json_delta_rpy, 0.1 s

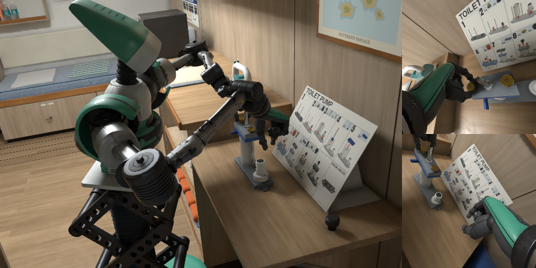R 489 -142 1043, 0 -1 -100, 65 76 -1, 10, tips 15 29 124, 15 65 125, 7 43 74, -10 40 66, -22 39 59. L 408 180 989, 0 -1 -100, -77 -64 0, 5, tips 4 -33 124, 27 -61 125, 7 -45 69, -10 -41 62, -21 -41 56. Base. Camera 434 -1132 1550, -13 90 -42, 99 9 -10

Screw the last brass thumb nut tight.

{"right": {"grip": 0.10}, "left": {"grip": 0.00, "thumb": {"thumb_x": -6.5, "thumb_y": 10.9, "thumb_z": 1.0}, "index": {"index_x": 4.8, "index_y": -9.8, "index_z": 2.9}}}
